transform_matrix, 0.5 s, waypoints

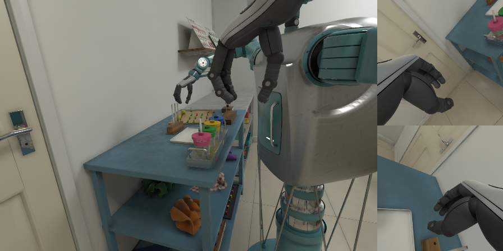R 436 -410 203, 13 7 -99, 87 46 15, 24, tips 16 27 125, 21 66 126, 4 66 126. L 299 337 331, 0 0 -100, -87 50 0, 34, tips 15 -22 124, 21 -71 125, 5 -72 126. Base. Camera 382 656 378, 3 -96 -28, -100 -1 -7
right matrix: -0.469 0.873 0.133 0.436 0.883 0.465 0.066 -0.410 -0.005 0.148 -0.989 0.203; gripper: 0.024; thumb: 0.016 0.027 0.125; index: 0.021 0.066 0.126; middle: 0.004 0.066 0.126
left matrix: -0.499 -0.866 0.001 0.299 -0.866 0.499 -0.003 0.337 0.002 -0.002 -1.000 0.331; gripper: 0.034; thumb: 0.015 -0.022 0.124; index: 0.021 -0.071 0.125; middle: 0.005 -0.072 0.126
base: 0.000 0.000 0.000

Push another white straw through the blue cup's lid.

right matrix: -0.071 0.988 0.138 0.479 0.997 0.069 0.019 -0.580 0.009 0.139 -0.990 0.191
left matrix: -0.499 -0.866 0.001 0.299 -0.866 0.499 -0.002 0.337 0.002 -0.002 -1.000 0.331; thumb: 0.015 -0.023 0.124; index: 0.021 -0.071 0.126
